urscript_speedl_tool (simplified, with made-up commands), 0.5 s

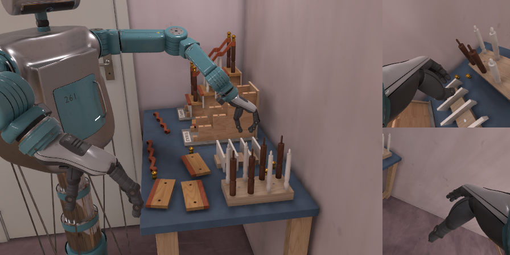R -158 340 441, 6 100 0, 99 -6 -13, 96, tips 15 -12 123, 21 106 124, 4 106 125. L 185 534 1123, 0 100 0, -100 0 -6, 23, tips 15 -28 124, 21 -65 125, 4 -66 125. Base. Camera 1597, -2 42 91, 100 4 0

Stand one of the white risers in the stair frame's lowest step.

right: speedl(in_tool([0.000, 0.000, 0.000, 0.00, 0.00, 0.00]), a=5)
right: rq_move(0)
right: set_thumb([0.000, 0.000, 0.000])
right: set_index([0.000, 0.000, 0.000])
right: set_middle([0.000, 0.000, 0.000])
left: speedl(in_tool([-0.130, -0.118, 0.120, 0.01, 0.01, -0.09]), a=5)
left: rq_move(193)
left: set_thumb([0.000, 0.000, 0.000])
left: set_index([0.000, 0.000, 0.000])
left: set_middle([0.000, 0.000, 0.000])
set_base([0.000, 0.000, 0.000])
